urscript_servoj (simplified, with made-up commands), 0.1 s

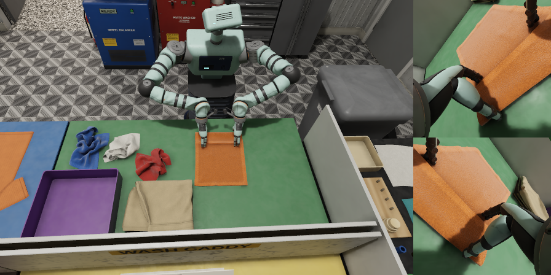R joints 90 50 -78 110 84 -92 112, 527 -81 823, -16 0 -99, 99 0 -16, 81, tips 12 -8 104, 18 86 105, 4 86 105. L joints 110 52 -105 111 82 -70 114, 526 95 823, -16 0 -99, -99 0 16, 81, tips 12 8 104, 17 -86 105, 3 -86 105. Torso joints 161. Base. Camera 1321 -165 1953, -58 7 -81, 6 100 5
right: servoj([1.5650, 0.8729, -1.3670, 1.9160, 1.4588, -1.6053, 1.9501])
right: rq_move(0)
right: set_thumb([0.012, -0.008, 0.104])
right: set_index([0.018, 0.086, 0.105])
right: set_middle([0.004, 0.086, 0.105])
left: servoj([1.9201, 0.9083, -1.8253, 1.9441, 1.4393, -1.2274, 1.9903])
left: rq_move(0)
left: set_thumb([0.012, 0.008, 0.104])
left: set_index([0.017, -0.086, 0.105])
left: set_middle([0.003, -0.086, 0.105])
set_torso([0.161])
set_base([0.000, 0.000, 0.0000])

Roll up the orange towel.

right: servoj([1.5647, 0.8727, -1.3711, 1.9274, 1.4486, -1.6113, 1.9639])
right: set_index([0.018, 0.087, 0.105])
left: servoj([1.9187, 0.9089, -1.8263, 1.9498, 1.4370, -1.2287, 1.9958])
left: rq_move(2)
left: set_middle([0.003, -0.085, 0.105])
set_base([0.000, 0.000, -0.0003])
